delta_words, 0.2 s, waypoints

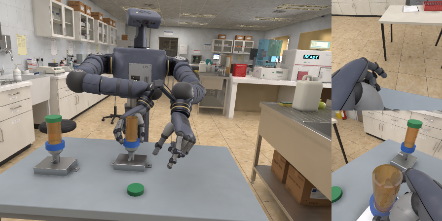R -110 307 779, 14 86 -50, -96 0 -28, 54, tips 17 11 125, 24 80 126, 7 81 126, -10 43 56, -22 42 51. L 8 275 579, -47 85 -26, -48 0 88, 47, tips 15 -4 124, 15 -89 125, 6 -43 74, -10 -40 66, -21 -39 60. Base. Camera 408, 1 24 97, 100 -5 0

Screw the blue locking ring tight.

R left 1 away 2 ccw 6 open 5t500497500i500502500m500503500r500500501l500500500 L left 1 up 1 close 1t500500500i500500500m500500500r500500500l500500500 B500500500
